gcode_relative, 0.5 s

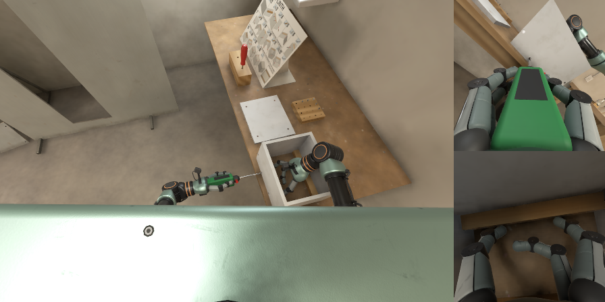R 336 -210 15, -12 48 -87, 99 13 -6, 44, tips 0 -47 145, 12 46 146, -12 -17 119. L 337 -6 14, 24 -97 -1, -68 -18 71, 35, tips 0 27 145, 12 -25 146, -12 -25 146. Base. Camera 113 0 774, 42 0 -91, 1 -100 0

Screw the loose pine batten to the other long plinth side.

T1 G91 G1 X0.0 Y0.0 Z0.0 A0.0 B0.0 C0.0 S44.6
T2 G91 G1 X0.7 Y-3.2 Z-0.3 A0.0 B0.0 C0.0 S19.8
